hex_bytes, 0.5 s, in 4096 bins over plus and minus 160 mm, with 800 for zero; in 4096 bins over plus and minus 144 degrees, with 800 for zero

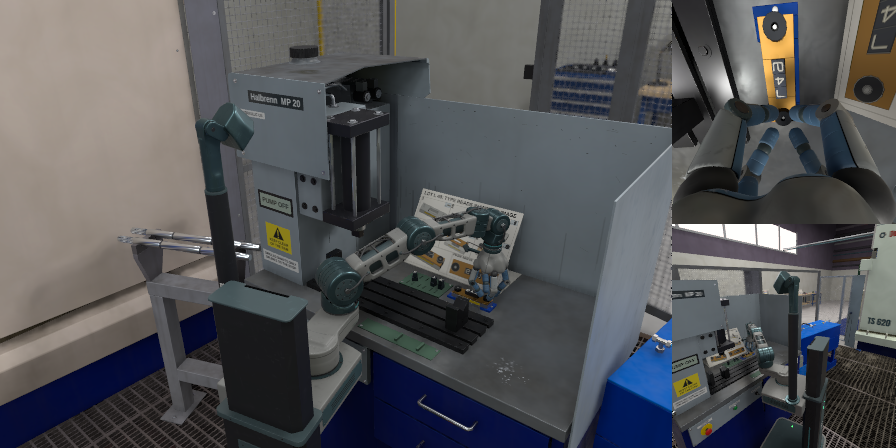R 473 983 1559, -1 100 0, 100 1 -1, 27, tips 0 -23 158, 23 0 158, 0 23 157, -23 0 158. Base. Camera 1034, -2 42 91, 100 4 0

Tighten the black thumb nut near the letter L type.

7FF7FE8027FE7FB4A4D51800800800800800800800800800800800800800800800
